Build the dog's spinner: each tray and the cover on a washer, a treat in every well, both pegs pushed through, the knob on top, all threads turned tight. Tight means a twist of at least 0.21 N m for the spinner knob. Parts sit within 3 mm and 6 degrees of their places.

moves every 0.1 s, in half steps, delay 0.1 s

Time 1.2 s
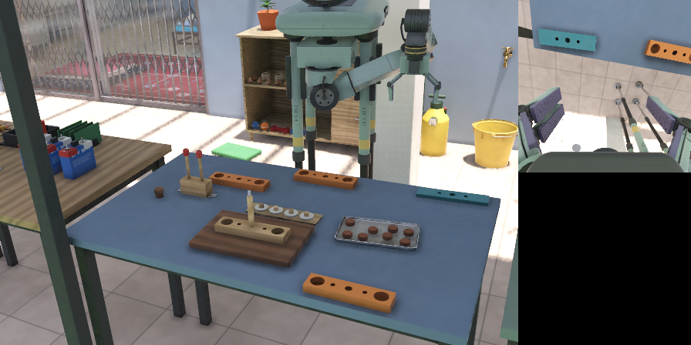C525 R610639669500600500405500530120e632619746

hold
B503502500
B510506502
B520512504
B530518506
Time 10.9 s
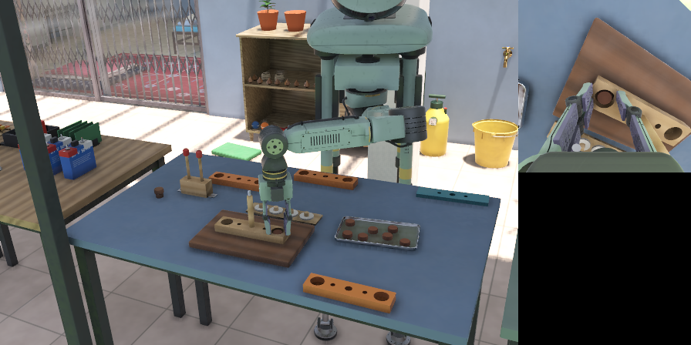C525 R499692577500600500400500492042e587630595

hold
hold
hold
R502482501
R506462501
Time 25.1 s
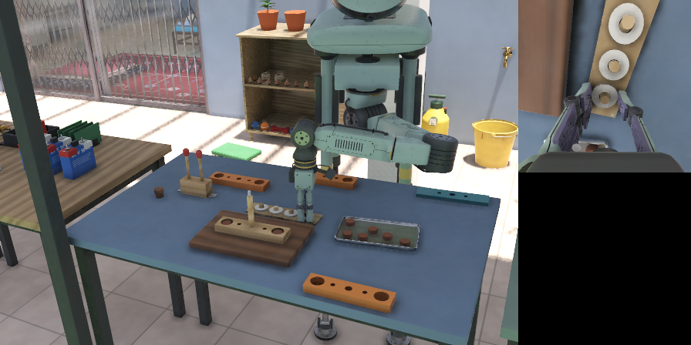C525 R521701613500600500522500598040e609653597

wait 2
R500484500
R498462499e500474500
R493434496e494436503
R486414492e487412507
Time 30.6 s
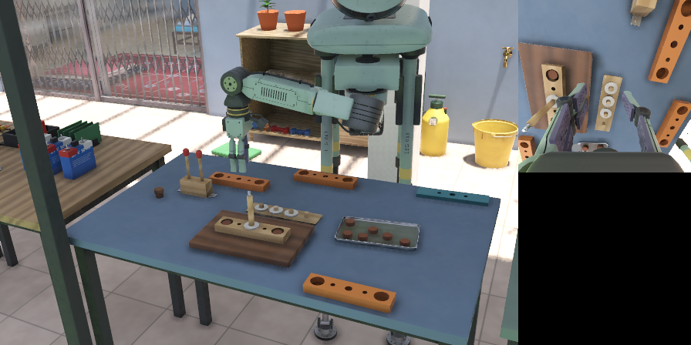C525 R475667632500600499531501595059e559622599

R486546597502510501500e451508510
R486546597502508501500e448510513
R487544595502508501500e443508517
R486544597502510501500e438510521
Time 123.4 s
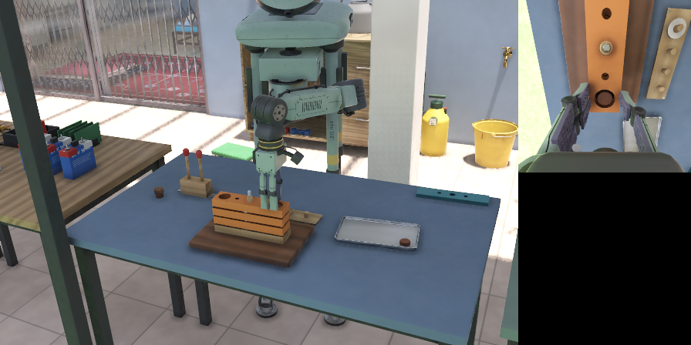C525 R497671580500600500541500591046e557625646

R531452497e504474514
R560450494e515474522
R589470491500498500500e534490525
R603500490e545506526
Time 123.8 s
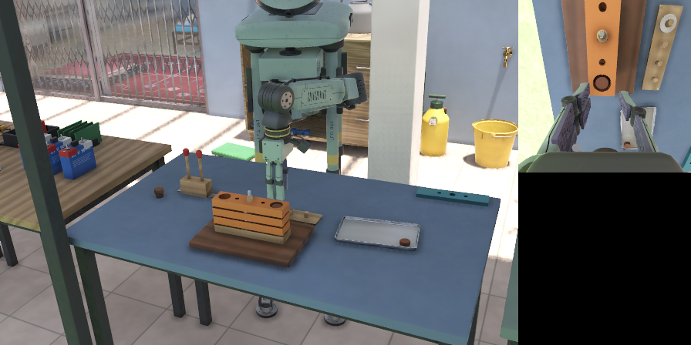C525 R504662579500600500541500591046e558620649

R607524487e549516527
R604534488e548522526
R601538489e544524524
R601542489499498497493e539526521
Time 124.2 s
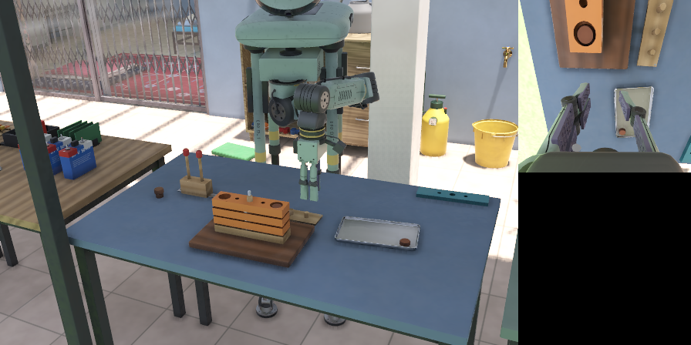C525 R526665576499600500541500591046e568623654

R601546489e535526519
R599546490e532526517
R601546489e528526515
R600544488e523526512
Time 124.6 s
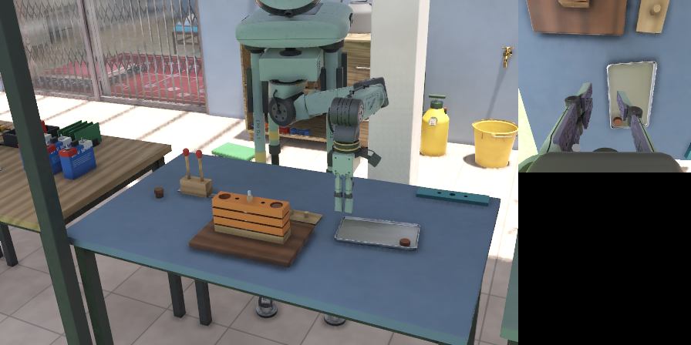C525 R547675574500600500540500592039e576629658

R599544490500498500500e519526510
R599544490e515526506
R592540490
R575532493
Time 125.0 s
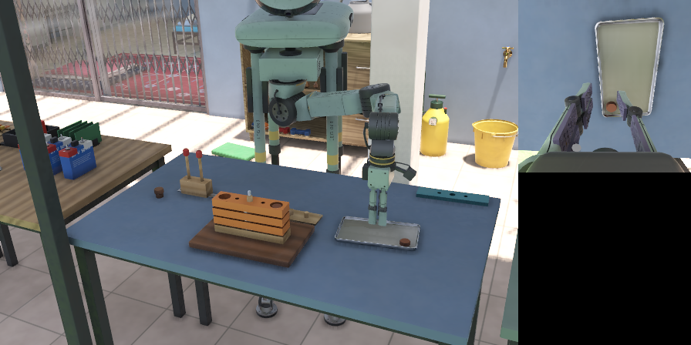C525 R569684572499600500539500592039e580635660

R554524493
R531514497
R514506499
hold
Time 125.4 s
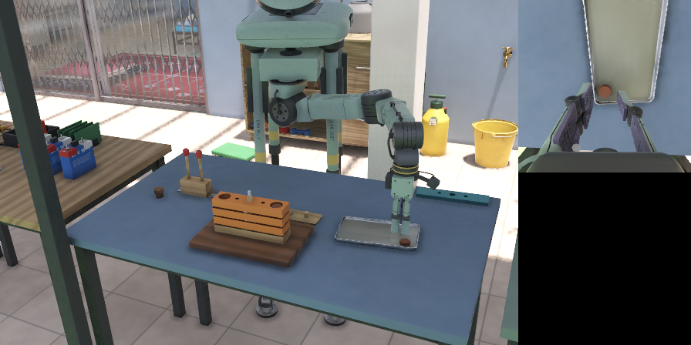C525 R581690570499600500539500592039e581639660

hold
R498500499
R498502499
R498510499
R498522499
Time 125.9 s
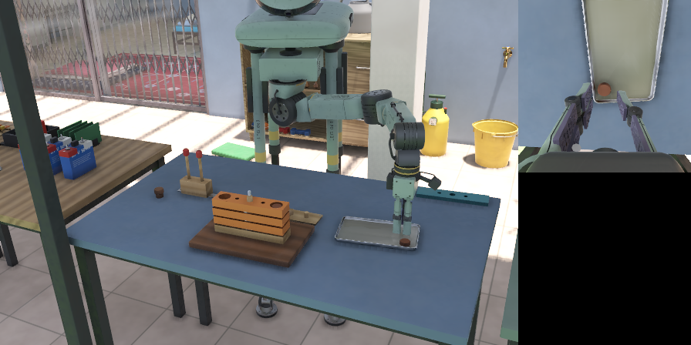C525 R582690570500600500539500592039e581639660

R501536498
R500542500e505514503
R500536500
R500522500
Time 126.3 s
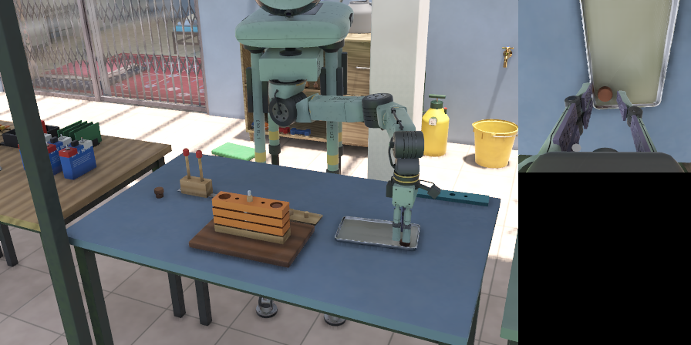C525 R582697570500600500539500592039e582642660

hold
R500502500
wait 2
R500500500500500500483
hold
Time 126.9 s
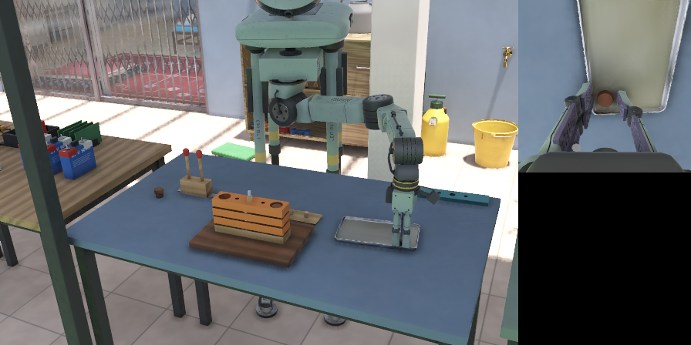C525 R581700570500600500539500592039e582643660

hold
hold
hold
hold
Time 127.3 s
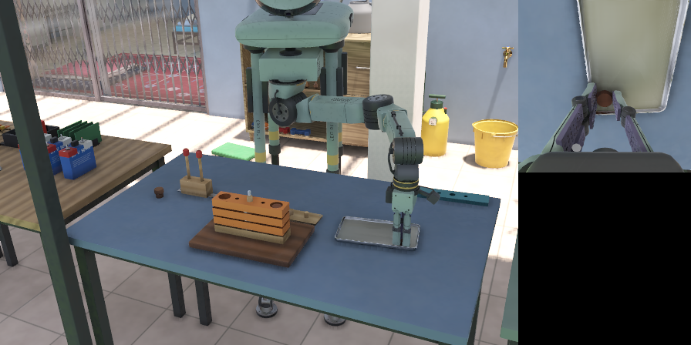C525 R581700570500600500539500592025e582643660

hold
hold
R500484500
R496466500
R475444505
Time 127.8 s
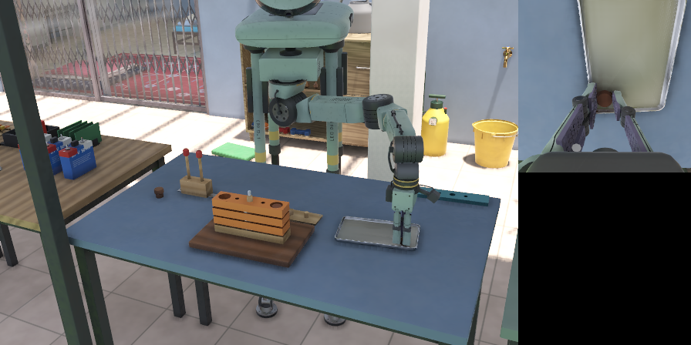C525 R581698570500600500539500592025e582643660

R449432511e496460507
R427432517e497456510
R414442520e494464506
R405452519e492472502
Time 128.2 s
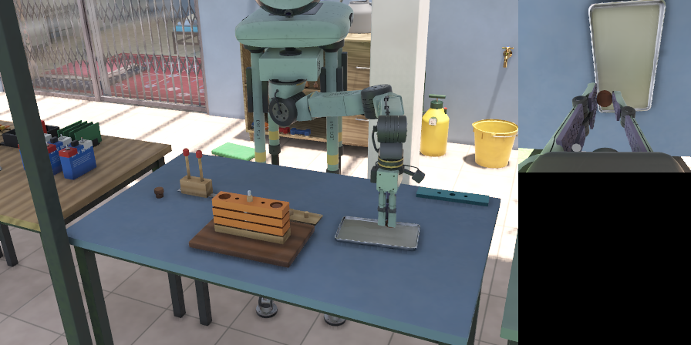C525 R570684573500600500539500592025e581635662

R400456521502502501500e488472501
R400462521e486476497
R400466521e481476492
R397466522e479478489
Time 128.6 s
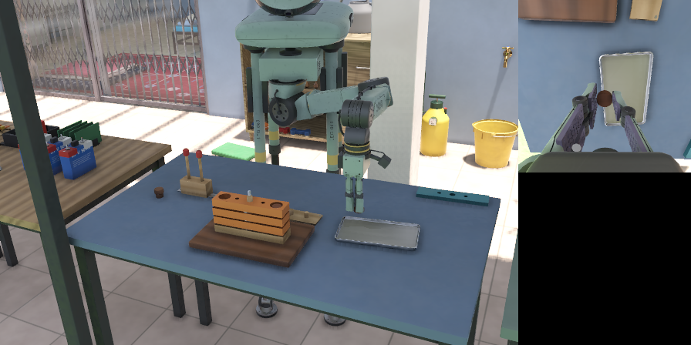C525 R549675577500600500540500592025e579629662

R395466523e474476486
R397468522500502500500e471478482
R400468521e468478480
R399466523e462478477
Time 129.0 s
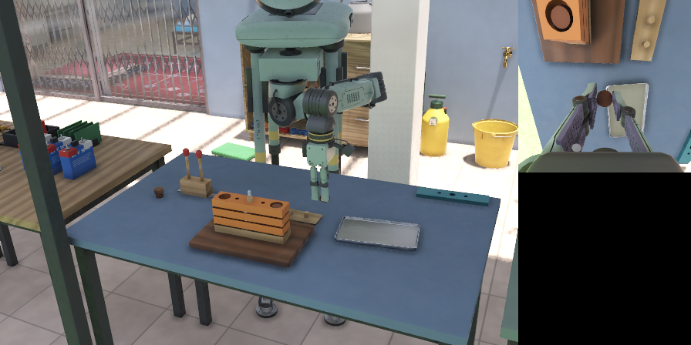C525 R527668582501600499541500591025e574624659

R399468523e458478477
R400468521e454480475
R396468521501502503500e450478475
R398468520e447478476
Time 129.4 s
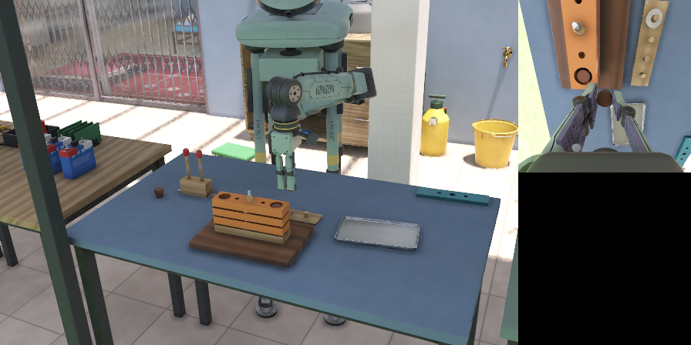C525 R505661587501600500541500591025e565619654

R399470523e443480476
R396476524e438482476
R397484522e436486475
R396496521500502500500e436506468
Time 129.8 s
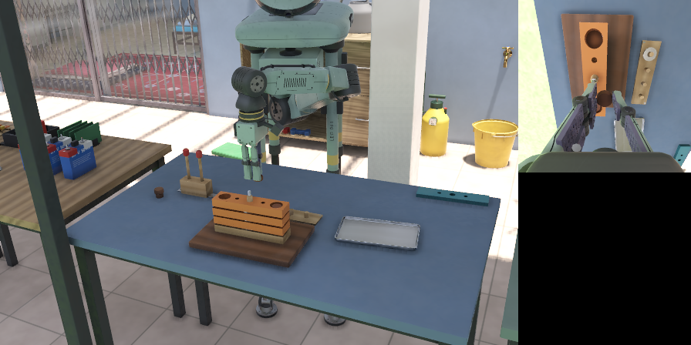C525 R483655592500600500541500591025e552615649

R402514522e440526463
R421538516
R446552512
R472546505
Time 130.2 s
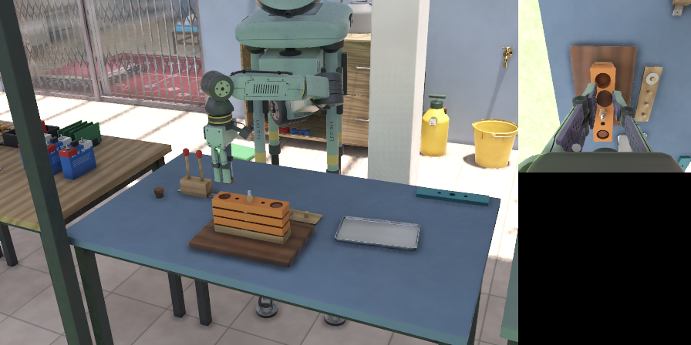C525 R464660596501600500542500591025e540618642

R489534503
R500516500
hold
R500500500
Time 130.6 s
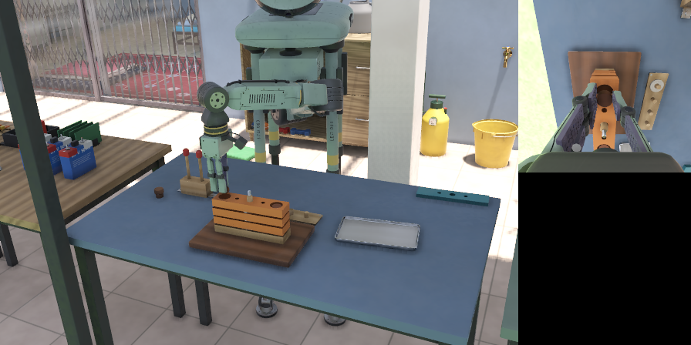C525 R462666596500600500542500591025e539622640

hold
R500502500
R497512501
R497522501
R498526499e505508498
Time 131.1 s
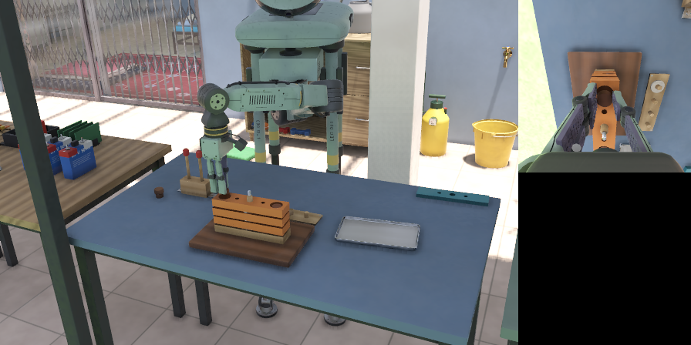C525 R462668596500600500542500591025e539622640

R501522498e504502500
R500512500
R500504500500500500522
hold
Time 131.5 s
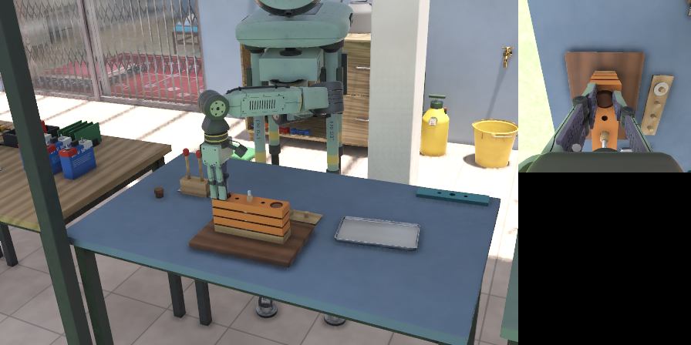C525 R461671596500600500542500591025e540623639

hold
hold
hold
hold
